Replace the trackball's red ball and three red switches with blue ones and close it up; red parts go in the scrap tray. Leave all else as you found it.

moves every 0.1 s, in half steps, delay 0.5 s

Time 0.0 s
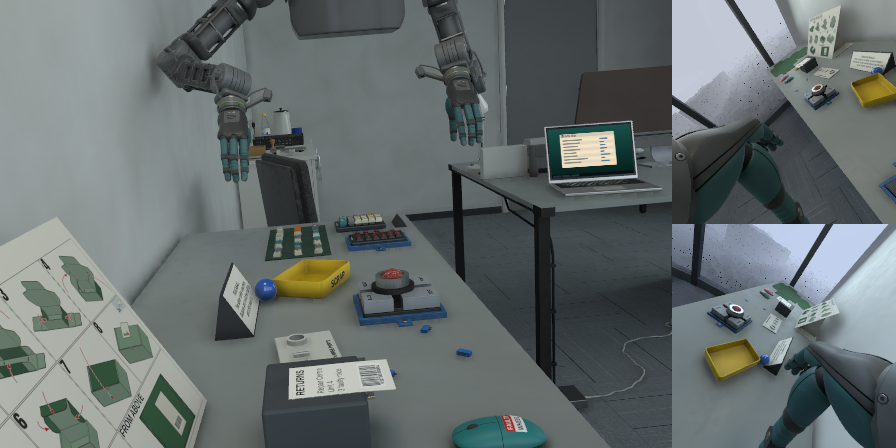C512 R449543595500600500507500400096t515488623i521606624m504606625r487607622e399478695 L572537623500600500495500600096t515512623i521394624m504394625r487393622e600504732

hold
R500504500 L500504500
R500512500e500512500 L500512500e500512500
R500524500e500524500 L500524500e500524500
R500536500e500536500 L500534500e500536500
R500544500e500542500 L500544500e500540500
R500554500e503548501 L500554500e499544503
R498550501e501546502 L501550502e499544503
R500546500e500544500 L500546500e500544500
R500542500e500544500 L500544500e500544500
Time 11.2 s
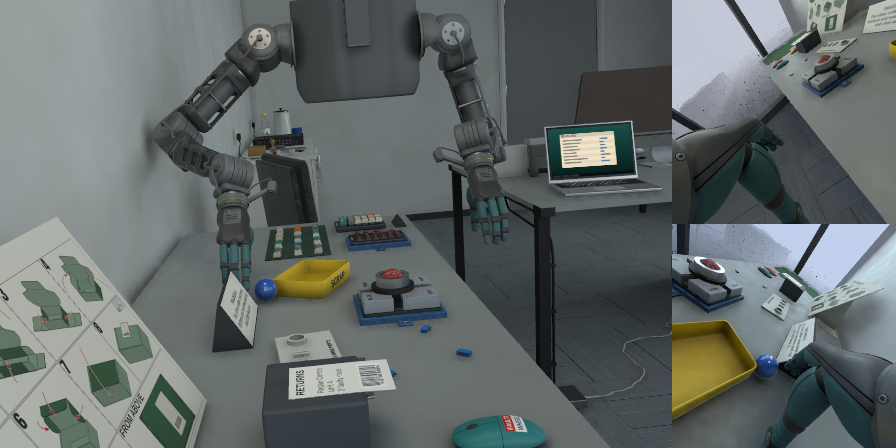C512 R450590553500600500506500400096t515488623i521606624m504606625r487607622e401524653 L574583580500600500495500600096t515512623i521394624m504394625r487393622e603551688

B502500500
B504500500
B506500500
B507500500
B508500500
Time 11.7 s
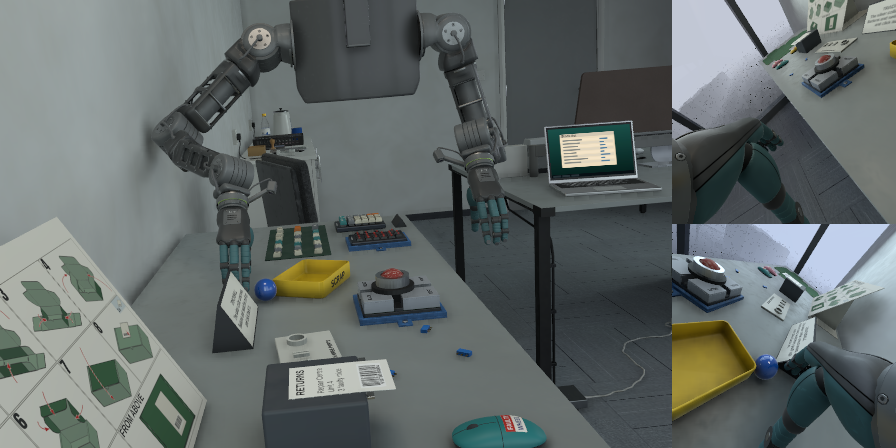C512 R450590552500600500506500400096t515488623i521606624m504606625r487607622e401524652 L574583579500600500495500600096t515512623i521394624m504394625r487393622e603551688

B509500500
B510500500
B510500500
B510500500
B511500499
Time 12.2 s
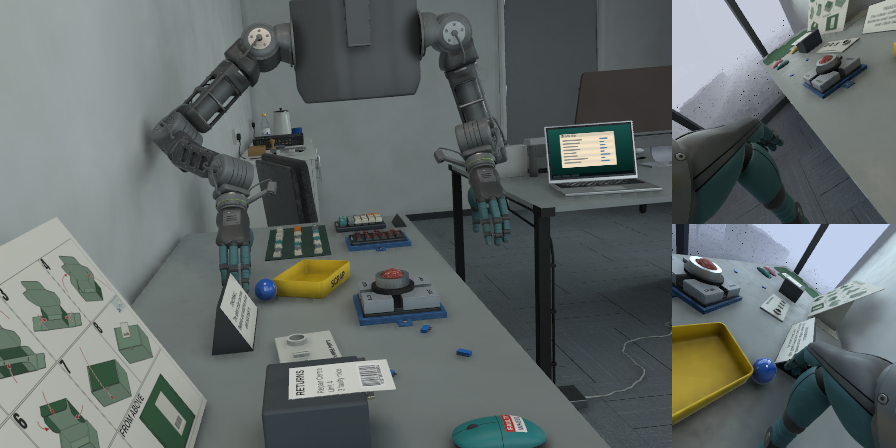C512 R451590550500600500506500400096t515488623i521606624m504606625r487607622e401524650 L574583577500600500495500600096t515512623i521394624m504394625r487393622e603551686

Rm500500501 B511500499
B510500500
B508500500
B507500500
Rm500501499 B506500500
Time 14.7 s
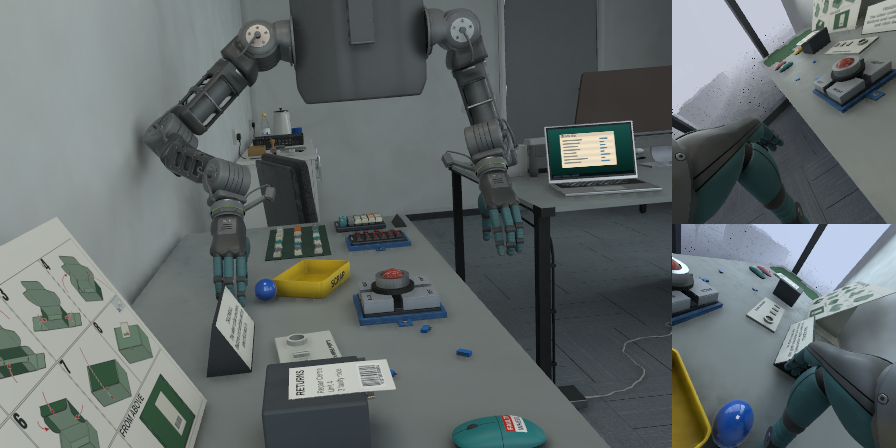C512 R451590530500600500506500400096t515488623i521606624m504605625r487607622e402524631 L575583556500600500496500600096t515512623i521394624m504394625r487393622e604551666

B502500500
Rm500501500
B502500500
B504500500
Rm500499500 B506500500
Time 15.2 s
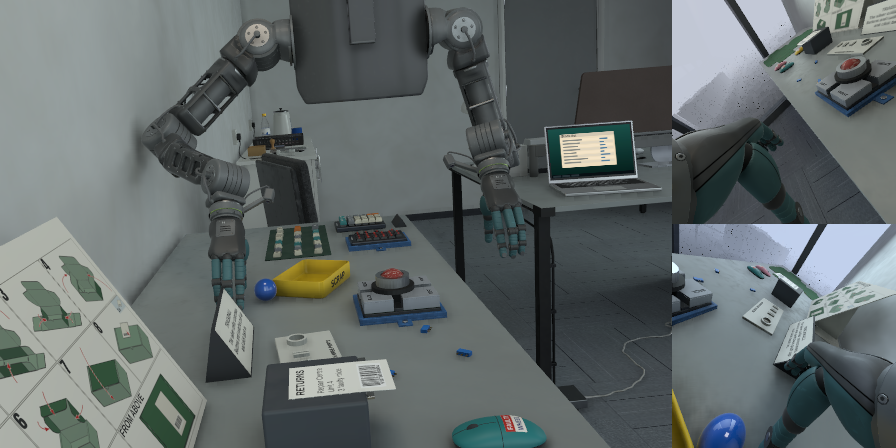C512 R451590526500600500506500400096t515488623i521606624m504606625r487607622e402524627 L575583553500600500496500600096t515512623i521394624m504394625r487393622e604551662

B508500500
B509500500
B510500500
Rm500501500 B510501500
B510501499
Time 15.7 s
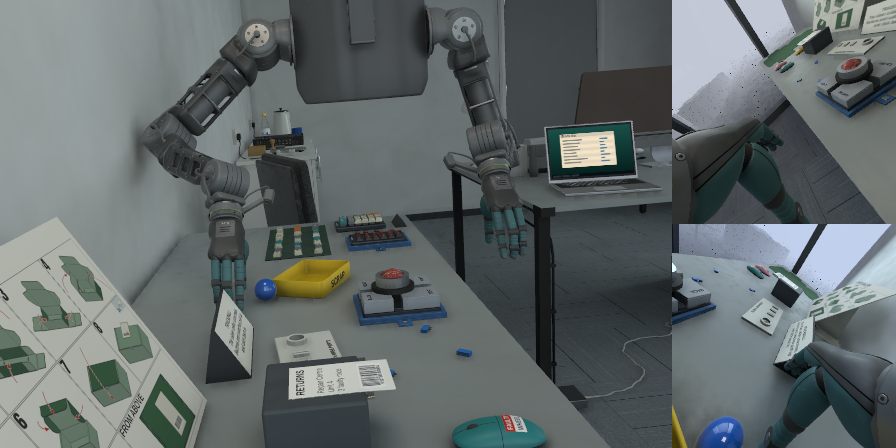C512 R451590525500600500506500400096t515488623i521606624m504606626r487607622e402524625 L575584551500600500496500600096t515512623i521394624m504394625r487393622e604551660

B509500499
Rm500501499 B507499500
B505500500
B503500500
hold
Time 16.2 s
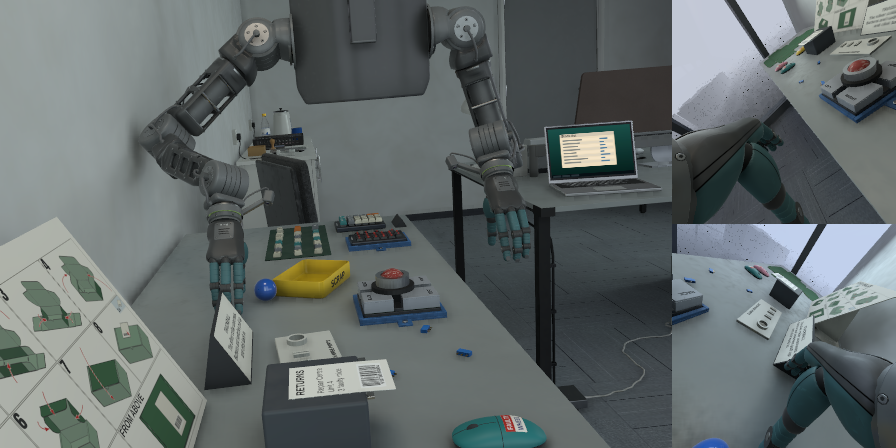C512 R452590520500600500506500400096t515488623i521606624m504606626r487607622e403524621 L575583547500600500496500600096t515512623i521394624m504394625r487393622e604551656

Rm500501500
hold
hold
Rm500499501
hold
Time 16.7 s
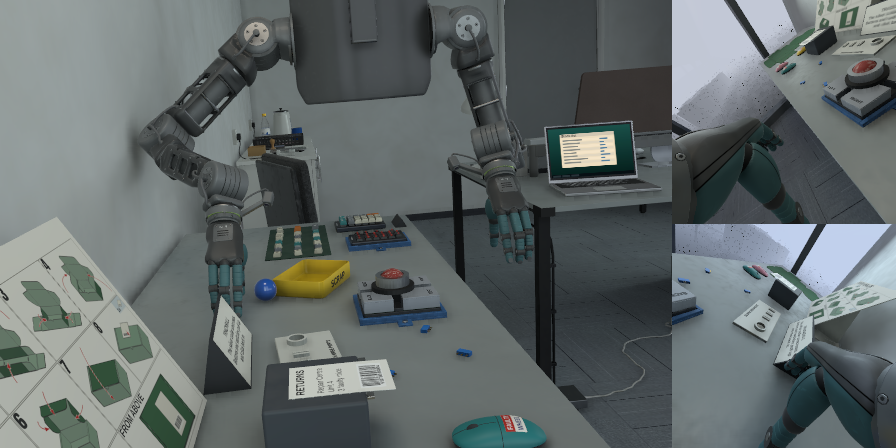C512 R452590517500600500505500400096t515488623i521606624m504606625r487607622e403524617 L575583543500600500496500600096t515512623i521394624m504394625r487393622e604551652

Rm500499500
hold
hold
hold
hold
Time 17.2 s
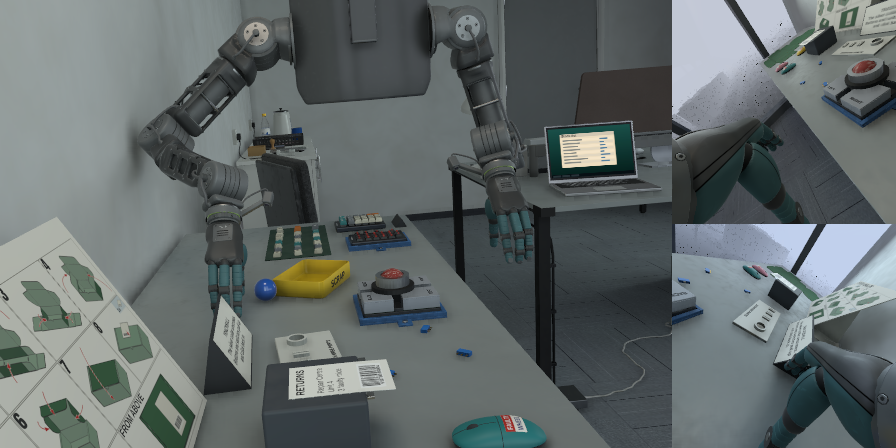C512 R452590517500600500505500400096t515488623i521606624m504607625r487607622e403524617 L575583544500600500496500600096t515512623i521394624m504394625r487393622e604551652

Ri501500500m501500500r500484501
Ri502500500r500456492
Rm502500500r502437465
Ri502500500r503451448
Rr502477456
hold
Rr500500492
Rr500501496
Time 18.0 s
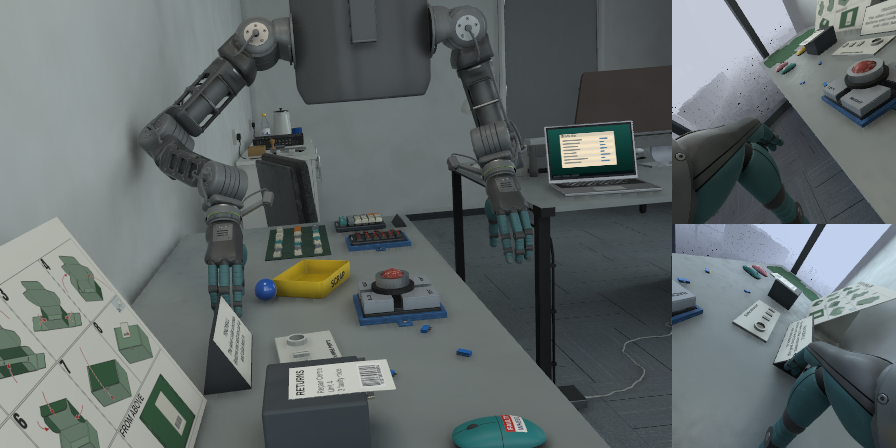C512 R452590517500600500505500400096t515488623i522605624m505606625r487588622e403524617 L575583544500600500496500600096t515512623i521394624m504394625r487393622e604551652

Li499500500m500504500
Li498500500m500524497r500516501
Li496500500m501551480r500543492
Li495500500m502555456r502563465
Lm502535456r503549448
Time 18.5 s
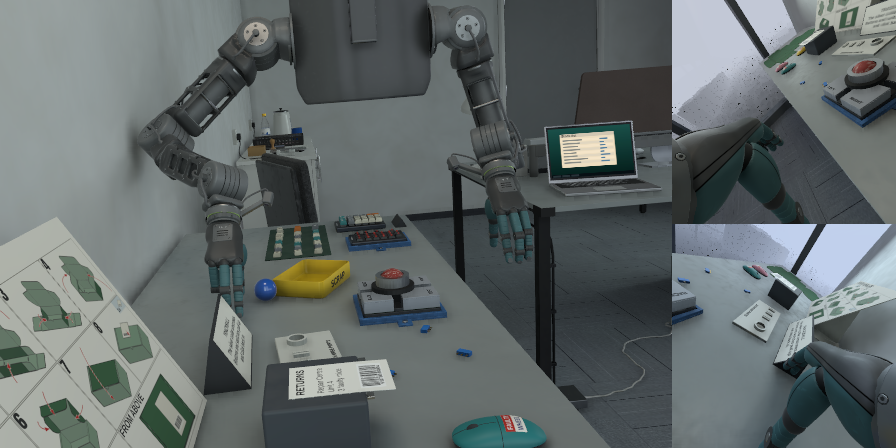C512 R452590517500600500505500400096t515488623i524605624m506606625r490539569e403524617 L575583544500600500496500600096t515512623i521394624m504394625r487393622e604551652

Lm501513472r503524457
hold
Lm500502495r500501493
Rt500503501i500496501m500496500 Lr500499495
R500486500t500505501i500492501m500494500 L501492509
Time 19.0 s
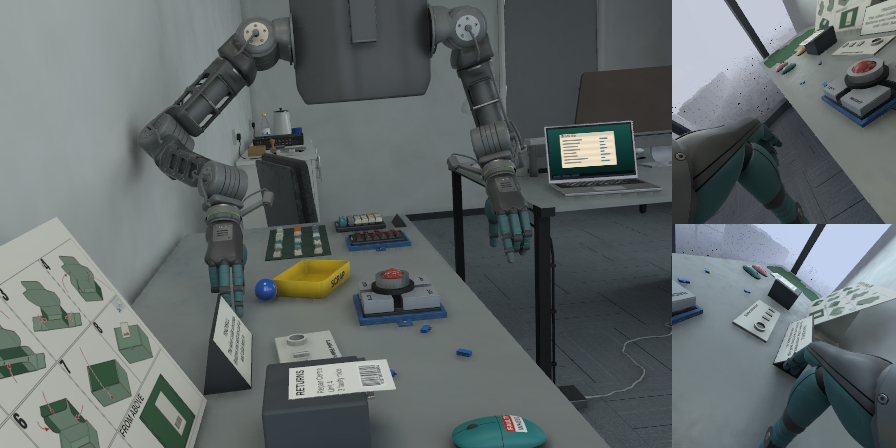C512 R452590517500600500505500400096t515488623i524605624m506606625r490540566e403524617 L575583544500600500496500600078t515512623i517394624m505443606r488437613e604551652

R500468500 L505482521m500500499r500499498
R503444501500502500500t500506501m500495500 L508466538
R510426501500504500500t500509502i500497501m500495501r500500499 L508454552
R536432500500514500500t500502500i500501500m500498500r501500500 L511446560
R562454499500528500500i500501500 L511446560
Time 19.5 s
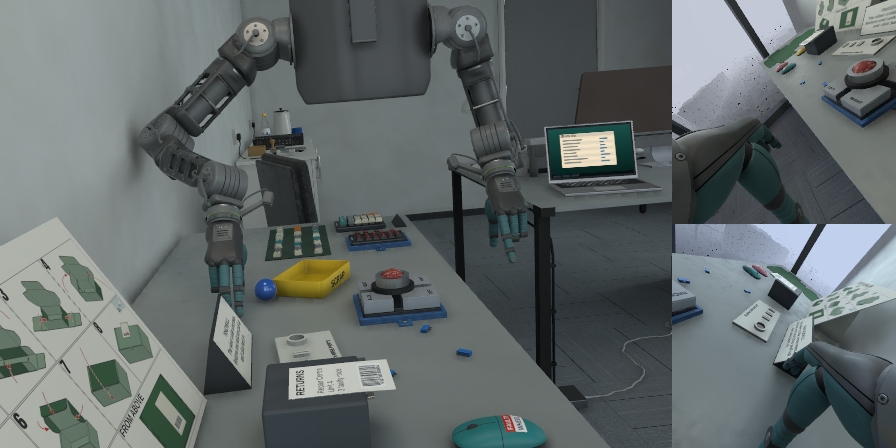C512 R452590517500600500505500400096t515488623i524604625m506605625r490540566e403524617 L575583544500600500496500600071t515512623i515396624m506457575r490461568e604551652

R586482502500536500500 L508456548
R597496505500538500500 L509470535
R593500502500538500500r499500500e586540459 L505484518
R588500501500538500500 L500492507
R588498501500538500500
